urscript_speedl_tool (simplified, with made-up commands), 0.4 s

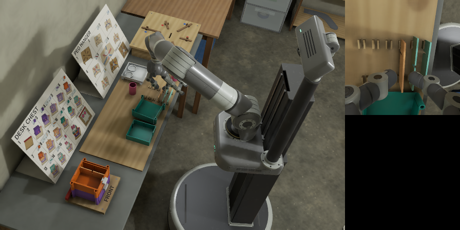R 81 1526 1437, 15 99 -5, 94 -16 -29, 16, tips 0 -20 175, 30 125 157, 0 19 178, -30 125 157. Base. Camera 1608, 7 77 63, 100 -9 0

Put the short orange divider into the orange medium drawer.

speedl(in_tool([0.001, -0.001, 0.051, 0.00, 0.00, 0.00]), a=5)
rq_move(255)
set_thumb([0.000, 0.028, -0.009])
set_index([0.000, -0.007, 0.007])
set_middle([0.000, -0.041, -0.014])
set_ring([0.000, -0.005, 0.003])
set_base([0.000, 0.000, 0.000])
